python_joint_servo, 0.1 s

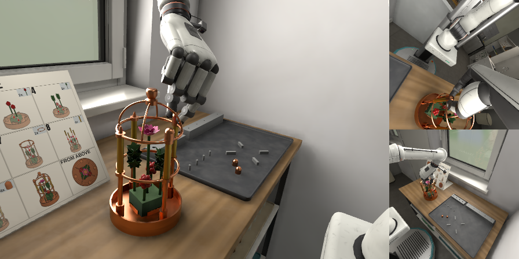R joints 8 22 85 -29 135 136, 525 16 231, 12 26 -96, -94 34 -2, 3, tips 22 49 176, 23 82 178, 9 64 89, -15 61 79, -31 60 72. Torso joints 466. Base. Camera 228 486 412, 44 -82 -36, -86 -50 11
arm.servo_j([0.134, 0.377, 1.482, -0.514, 2.354, 2.372])
arm.gripper.move(0.003)
arm.move_thumb(0.022, 0.049, 0.176)
arm.move_index(0.023, 0.082, 0.178)
arm.move_middle(0.009, 0.064, 0.089)
arm.move_ring(-0.015, 0.061, 0.079)
arm.move_little(-0.031, 0.060, 0.072)
torso.move(0.466)
base.move(0.000, 0.000, 0.000)

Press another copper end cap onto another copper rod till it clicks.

arm.servo_j([0.135, 0.376, 1.481, -0.517, 2.359, 2.369])
arm.gripper.move(0.000)
arm.move_thumb(0.023, 0.066, 0.171)
arm.move_index(0.026, 0.065, 0.172)
arm.move_ring(-0.015, 0.062, 0.079)
